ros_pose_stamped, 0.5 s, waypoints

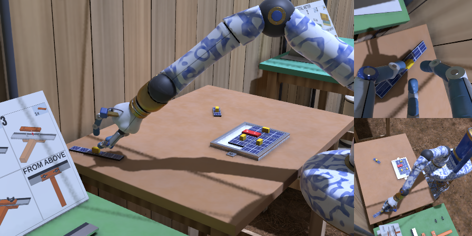R 715 315 55, 70 19 -69, 56 -74 37, 29, tips 0 -23 147, 19 11 146, -20 11 146. Camera -203 1169 592, 57 -74 -36, -79 -62 2
pose: {position: {x: 0.7147, y: 0.3153, z: 0.0554}, orientation: {x: 0.846, y: 0.357, z: 0.392, w: 0.054}}
gripper: {position: 0.0292}
thumb: {thumb_x: 0.0000, thumb_y: -0.0228, thumb_z: 0.1466}
index: {index_x: 0.0195, index_y: 0.0109, index_z: 0.1462}
middle: {middle_x: -0.0196, middle_y: 0.0114, middle_z: 0.1462}

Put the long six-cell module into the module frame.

pose: {position: {x: 0.7226, y: 0.3194, z: 0.0532}, orientation: {x: 0.843, y: 0.359, z: 0.397, w: 0.051}}
gripper: {position: 0.0297}
thumb: {thumb_x: 0.0000, thumb_y: -0.0230, thumb_z: 0.1467}
index: {index_x: 0.0197, index_y: 0.0111, index_z: 0.1463}
middle: {middle_x: -0.0199, middle_y: 0.0116, middle_z: 0.1463}
